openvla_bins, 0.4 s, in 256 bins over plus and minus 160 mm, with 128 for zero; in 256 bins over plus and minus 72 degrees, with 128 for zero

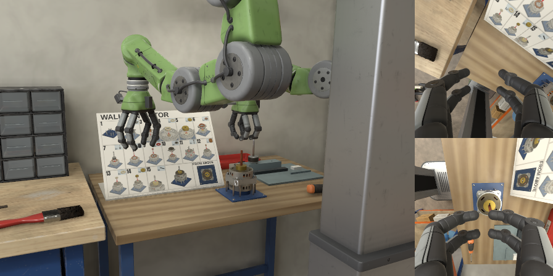R 120 7 1212, -1 98 19, -42 -17 89, 14, tips 18 -15 131, 18 15 130, -18 14 130, -18 -14 130. L -194 14 1052, -1 98 19, 60 -14 79, 51, tips 18 33 147, 18 -33 147, -18 -33 147, -18 33 147. Base. Camera 423, 1 -98 -19

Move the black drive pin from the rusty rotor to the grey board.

104 170 138 128 128 128 28 128 128 128 128 128 128 128 128 128 128 128 128 127 128 129 128 128 128 104 128 128 128 128 128 128 128 128 128 128 128 128 128 128 128
